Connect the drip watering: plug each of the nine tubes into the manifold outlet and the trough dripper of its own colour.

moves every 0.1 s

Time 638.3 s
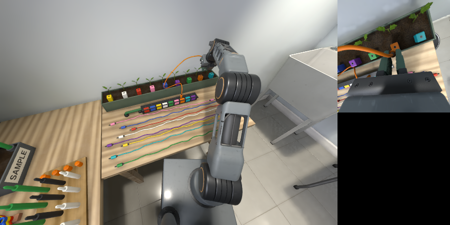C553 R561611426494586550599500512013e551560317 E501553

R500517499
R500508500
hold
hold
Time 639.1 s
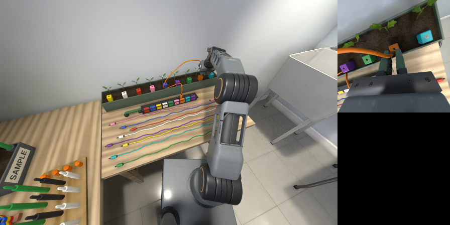C553 R561620427494586550599500512013e552562319 E501553

R500511504
R500506502
R500505502
R499506501
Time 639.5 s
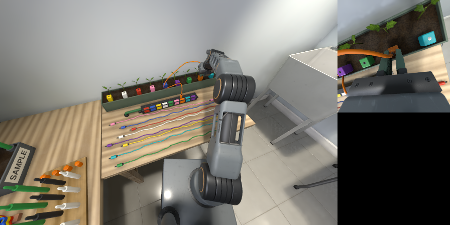C553 R561623428494586551599500512013e552564320 E501553

R500507500
hold
R500506499
hold
hold
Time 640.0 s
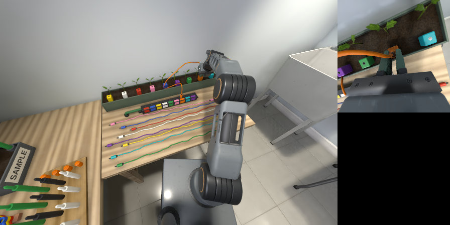C553 R561623428494585552599500512013e552564320 E501553

R500510499497500500500
R500515499496500500500
R500518499495500500500
R500523499495500500500
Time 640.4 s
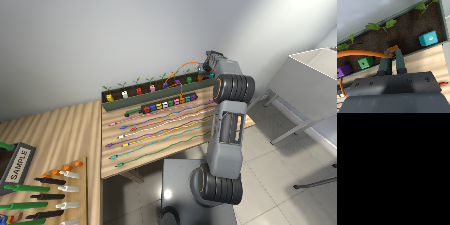C552 R561624429494586551599500512013e552564321 E501553

R500527498494500500500
R500531498493500500500
R500528498492500499500
R500529498
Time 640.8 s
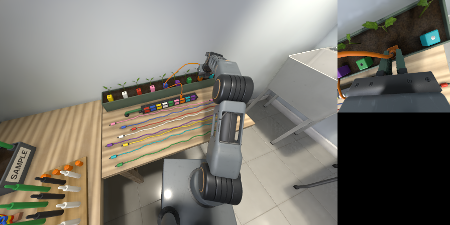C552 R561626429494586550599500511014e552565323 E501553

hold
hold
R500520499495500500500
R500512499498500501500
R500504499499500501500
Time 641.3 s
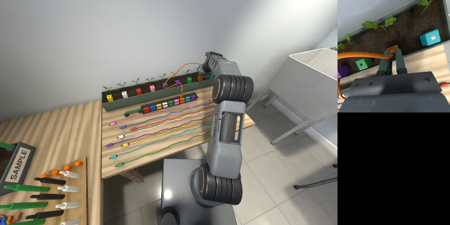C553 R561626428494587550599500511013e552565322 E501553

R500498499500500501500
R500497500
R500497500501500500500
hold
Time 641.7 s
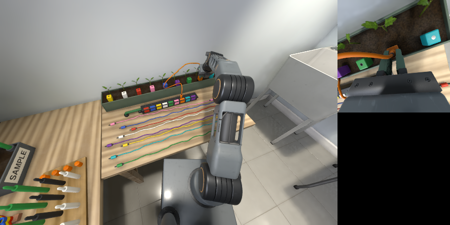C553 R561626428494587550599500511013e552565321 E501553

hold
R500497500501500500519
hold
hold
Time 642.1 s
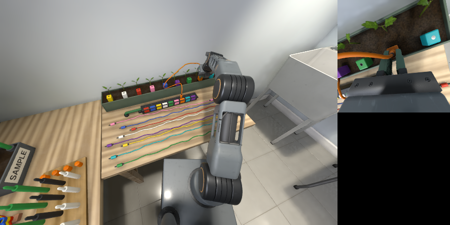C553 R561626428494586550599500511013e552565321 E501553

hold
R500501499
hold
R500500499
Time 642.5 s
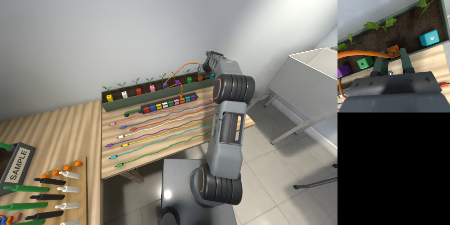C553 R561625428494586551599500511032e552564321 E501553

R501497496
R501493493
R502488489499499499500
R502486486498497498500
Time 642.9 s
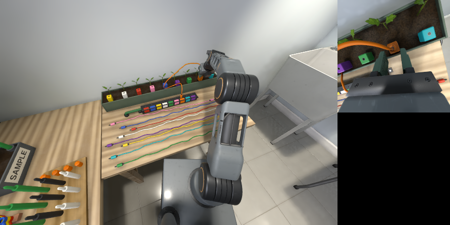C553 R561622425494586550599499512032e552561318 E501553

R504483483495493494500
R505481482492490489500
R505481482491489487500
R505480482491488487500
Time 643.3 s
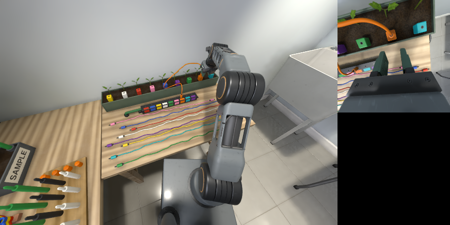C553 R563615418500591542596489525032e551557314 E501553

R505481481491488487500
R505482481491488487500
R505482481492487487500
R505483481492488487500
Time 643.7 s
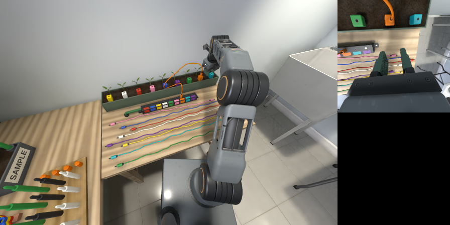C553 R565606409512595530585474546032e549554311 E501553

R504484480491488487500
R504486479491488487500
R505490478491488487500
R505494477491488487500
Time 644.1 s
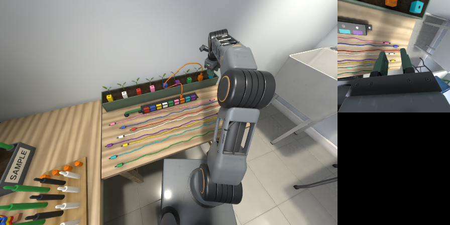C553 R567601400525594522570467563032e547551306 E501553

R505500477491488487500
R504505478491488487500
R504510480491488487500
R504514484491488488500
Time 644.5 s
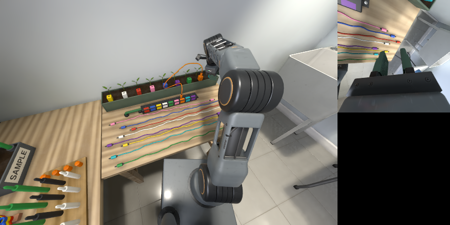C553 R569603392539591515551465579032e545547300 E501553

R504517487491488488500
R504519491491488487500
R504521494492488487500
R504523496492488487500
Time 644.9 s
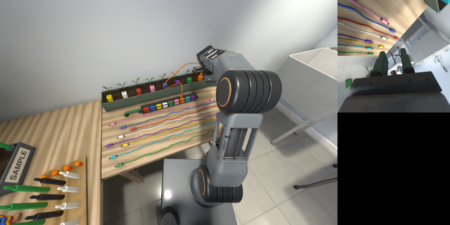C553 R571612388553584513529468590032e544547300 E501553

R504522497491488487500
R504522498491488487500
R504523500492488487500
R504523501492488487500
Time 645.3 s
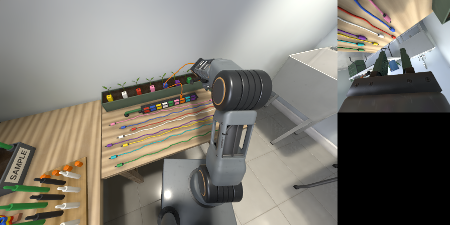C553 R572621387566574513507476597032e542549303 E501553

R503524501491488487500
R503524502491488487500
R503524502492488487500
R503523503492488487500
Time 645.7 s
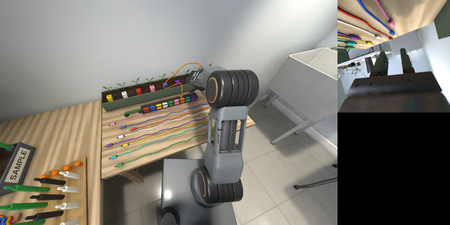C553 R573630388575564516489487599032e540552308 E501553

R502521503491488487500
R502518503492488488500
R501515502493489489500
R501511502494491491500
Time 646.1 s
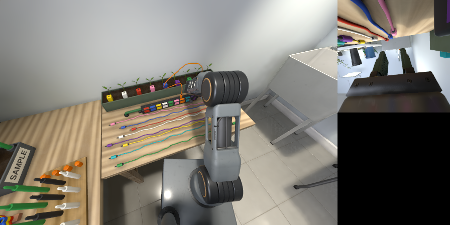C553 R574638389582552524470504595032e539556313 E501553

R500507502496495494500
hold
hold
hold
R505504502500500501489
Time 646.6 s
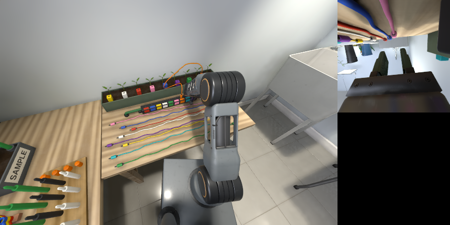C553 R574639390583549525468507594032e538558315 E501553

R510509505500501501500
R512513506500502500500
R509514506500502500500
R506515503500502501500
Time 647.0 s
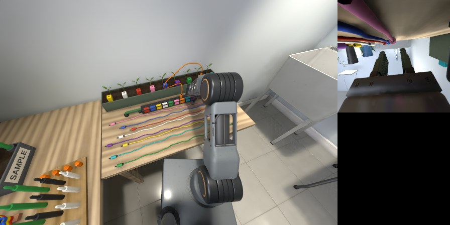C553 R578644392584550523470507595032e540561318 E501553

R504515502
R502513501
R500510501
R500505500
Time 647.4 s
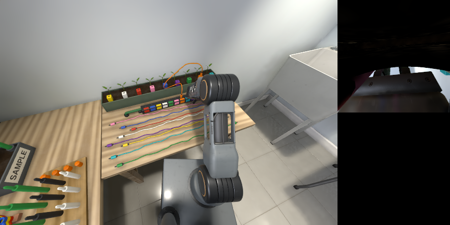C553 R579649392584550522471507595022e541564321 E501553

hold
R500503500500500500500
R500503500500500500479
hold
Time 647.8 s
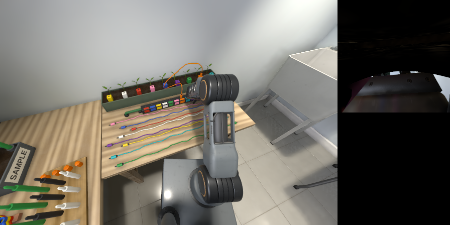C553 R579649392584550522471507595022e540564322 E501553

hold
hold
R500503501501500501500
hold
hold
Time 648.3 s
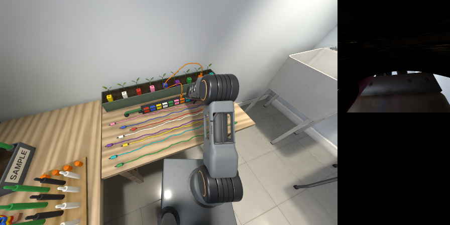C553 R579649392584550521471507596013e540564322 E501553

R499503502
hold
hold
hold
R499495501
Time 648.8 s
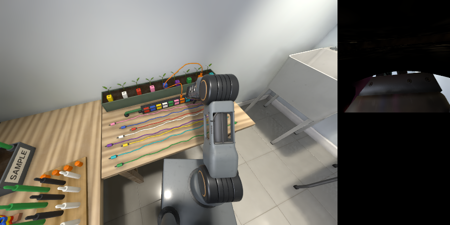C553 R579649392584550521471507596013e540564322 E501553

R499487501
R499476500502502504500
R499469499504506507500
R497463499506509510500
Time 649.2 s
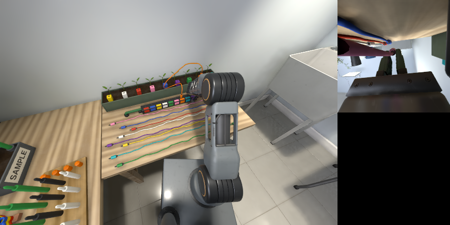C553 R579641392582553520474503597013e541560317 E501553

R495461499507510512500
R493460498507511513500
R491461496507512514500
R487463494508512514500
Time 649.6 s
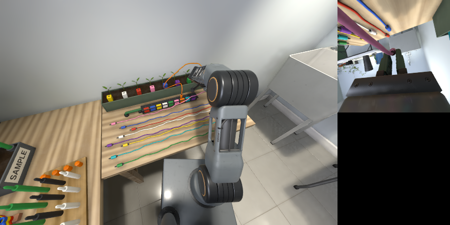C553 R576624391574566514490489599013e542553309 E501553

R484465493508511514500
R481468492507511514500
R479471490507512514500
R476475488508512513500
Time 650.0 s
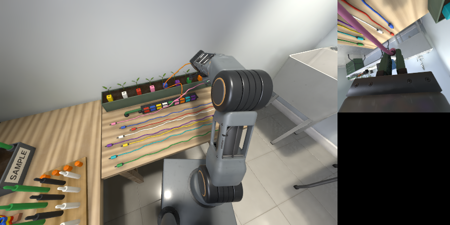C553 R570612388563577511507479598013e541548301 E501553

R473479487508512513500
R471483486507511514500
R470487486507511514500
R470490485508511514500
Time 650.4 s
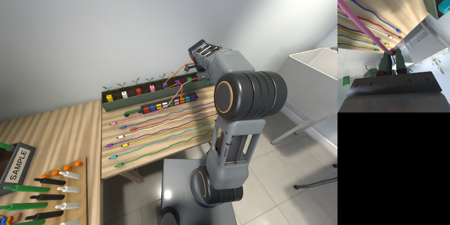C553 R558604383549587511528472592013e540544293 E501553

R469493485508512514500
R468495484507512514500
R468497485507511514500
R468499485507511514500
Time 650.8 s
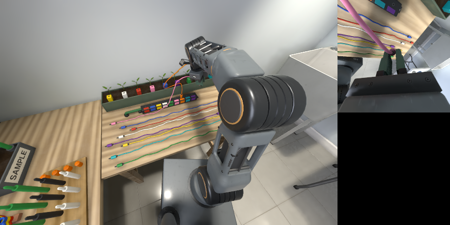C553 R543601376531594515551470580013e540541285 E501553

R468499486508511514500
R468501487508511514500
R467503488507512514500
R467507491507512514500
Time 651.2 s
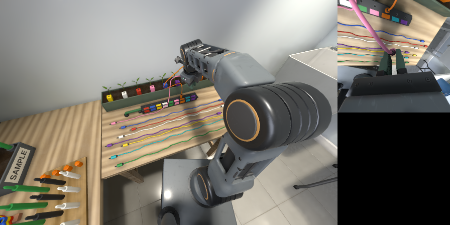C553 R530601370516596522569473567013e540539278 E501553

R468511496508511514500
R474518503508511514500
R481523511508511514500
R488529516508511514500
